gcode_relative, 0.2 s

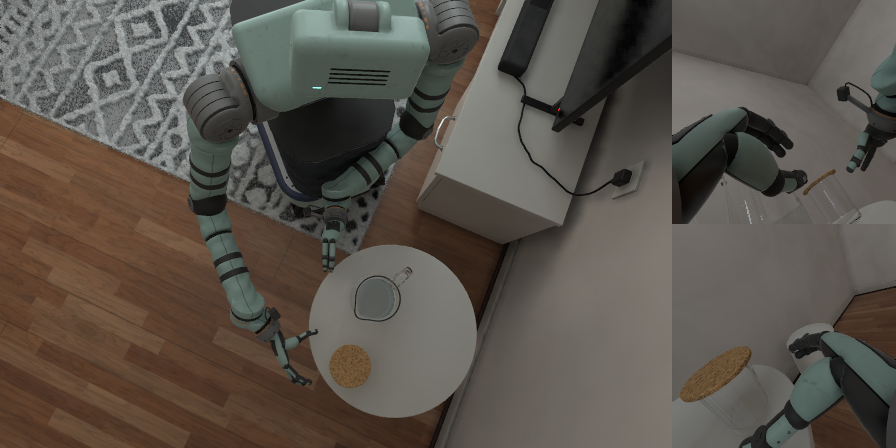R 685 -258 572, 44 83 -34, 88 -47 -1, 81, tips 13 -20 98, 18 98 99, 3 99 100. L 491 -146 605, 87 -40 -28, -27 8 -96, 27, tips 13 -20 104, 18 -60 105, 3 -59 105. Camera 584 -159 1615, -18 7 -98, 36 93 0

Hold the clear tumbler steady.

T1 G91 G1 X6.2 Y8.5 Z-3.4
T2 G91 G1 X11.2 Y-6.8 Z-3.4 A0.8 B-1.1 C0.2 S27.5
